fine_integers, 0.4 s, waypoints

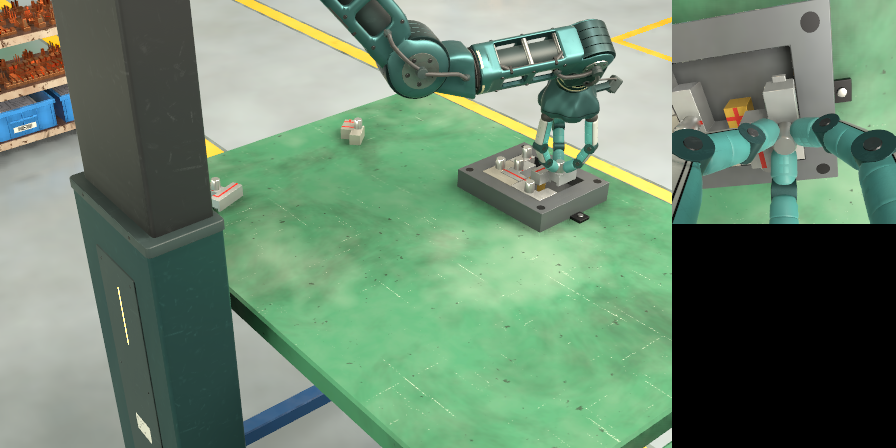R 553 -140 86, 1 3 -100, -63 -77 -3, 9, tips 0 -13 152, 12 7 152, -11 6 152. Base. Camera -535 -999 806, 50 69 -53, 80 -60 -2
55268,-13958,8558,-29262,10452,69,950,0,-1264,15181,1193,689,15176,-1103,637,15173,0,0,0

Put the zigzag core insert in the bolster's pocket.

55209,-13943,7680,-29256,10442,47,1943,0,1333,13489,-1957,-711,12776,1997,-563,12974,-10,0,-4
